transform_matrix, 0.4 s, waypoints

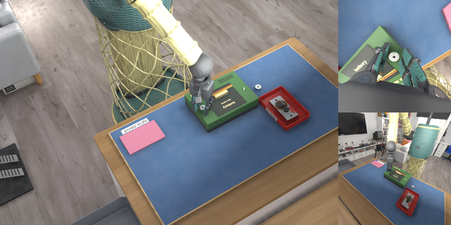R 754 -101 99, -1 -1 -100, -87 -50 1, 35. Camera 1656 -652 1429, -56 25 -79, 51 85 -9
matrix: 0.502 -0.865 -0.006 0.754 -0.865 -0.501 -0.009 -0.101 0.005 0.009 -1.000 0.099; gripper: 0.035

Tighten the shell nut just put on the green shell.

matrix: 0.996 -0.084 -0.011 0.754 -0.084 -0.996 -0.006 -0.100 -0.011 0.007 -1.000 0.099
